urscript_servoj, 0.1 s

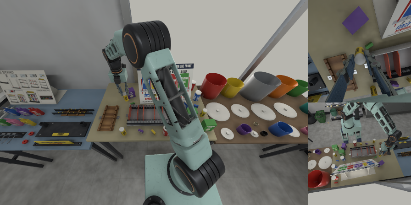R joints -29 41 5 79 -4 60 38, 526 309 942, 0 -1 -100, -5 -100 1, 29. Torso joints 346. Base. Camera -4 131 1476, 62 -4 -78, -7 -100 0
servoj([-0.5088, 0.7236, 0.0846, 1.3734, -0.0758, 1.0476, 0.6646])
rq_move(202)
set_torso([0.346])
set_base([0.000, 0.000, 0.0000])

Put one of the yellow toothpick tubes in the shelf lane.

servoj([-0.4608, 0.5736, 0.0862, 1.5949, -0.0675, 0.9827, 0.6259])
rq_move(212)
set_base([0.000, 0.000, -0.0001])
